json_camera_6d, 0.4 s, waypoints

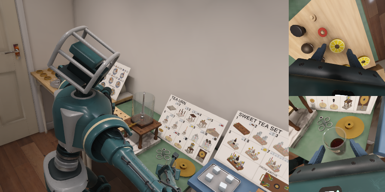R 129 385 1097, 17 25 95, 96 19 -22, 80. L -269 161 1514, -7 89 45, -100 -8 0, 67. Base. Camera 907, 7 -89 -45
{"right": {"position": [0.129, 0.385, 1.097], "rotation": [0.236, -0.949, 0.207, 0.957, 0.190, -0.218], "gripper": 0.080}, "left": {"position": [-0.269, 0.161, 1.514], "rotation": [-0.033, 0.445, -0.895, -0.997, -0.080, -0.003], "gripper": 0.067}, "base": [0.000, 0.000, 0.000]}

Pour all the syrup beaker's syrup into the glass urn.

{"right": {"position": [0.129, 0.398, 1.117], "rotation": [0.237, -0.949, 0.206, 0.956, 0.191, -0.222], "gripper": 0.080}, "left": {"position": [-0.269, 0.161, 1.514], "rotation": [-0.033, 0.445, -0.895, -0.997, -0.080, -0.003], "gripper": 0.067}, "base": [0.000, 0.000, 0.000]}
